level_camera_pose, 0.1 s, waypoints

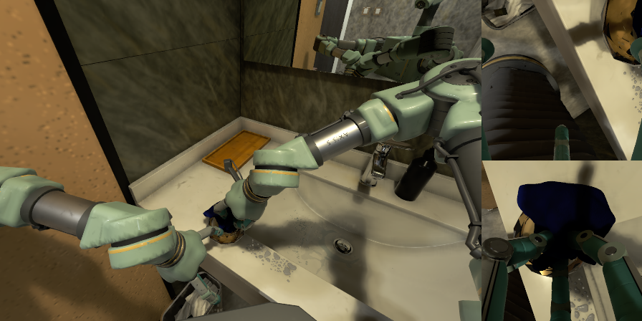R -22 436 357, -35 89 30, 93 31 18, 7, tips 0 -15 145, 9 5 148, -8 3 145. L -91 475 251, 20 93 32, 48 -38 79, 141, tips 0 79 147, 68 -39 147, -68 -39 146. Base. Head -10 36. Camera 502, 0 59 81, 100 0 0
R494609339465589530593531518007t500500500i500500500m500500500 L477619313520593532548462579141t500500500i500500500m500500500 B500500500 E500500

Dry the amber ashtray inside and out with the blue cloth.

R494609336471589536595531501041t500531478i460476458m537480463 L477620312519594530549465580126t500490502i500499500 B500500499 E505501
